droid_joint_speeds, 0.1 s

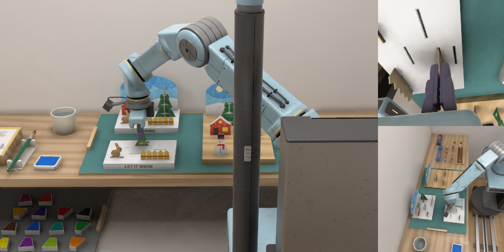R joints -53 52 -13 73 -7 66 110, 492 455 64, 0 -2 -100, 100 1 0, 1. Torso joints 495. Camera -1137 251 846, 91 4 -42, 3 -100 -2

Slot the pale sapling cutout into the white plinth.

[0.00, -0.01, 0.00, 0.02, 0.01, -0.02, 0.01, 0.78, 0.000]
